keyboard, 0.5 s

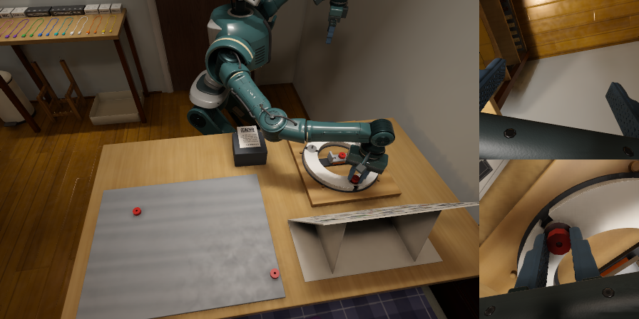R 401 724 546, 0 100 0, -92 0 40, 24. L 395 526 1170, 0 100 0, 27 0 96, 110. Base. Camera 792, 1 76 65, 100 -1 0

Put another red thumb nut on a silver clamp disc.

R> z21
